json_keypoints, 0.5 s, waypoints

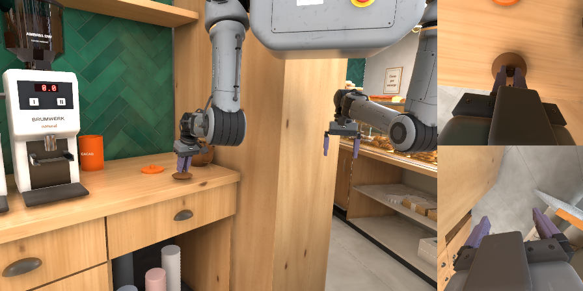R 424 -112 132, 0 0 -100, 0 -100 0, 94. L 291 489 49, 19 28 -94, 83 -56 0, 19. Base. Camera -698 37 346, 94 29 -18, 29 -96 2
{"right": {"points": [424.3, -112.3, 252.1, 424.2, -55.3, 132.0, 424.2, -169.3, 132.1]}, "left": {"points": [268.3, 455.2, 161.6, 307.2, 478.2, 48.8, 274.9, 499.9, 48.8]}, "base": [0.0, 0.0, 0.000]}

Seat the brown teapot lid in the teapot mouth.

{"right": {"points": [424.4, -111.8, 252.1, 424.4, -54.8, 132.0, 424.4, -168.8, 132.1]}, "left": {"points": [370.5, 462.9, 271.7, 401.6, 491.3, 158.8, 385.0, 502.5, 158.8]}, "base": [-0.2, -0.2, 0.000]}
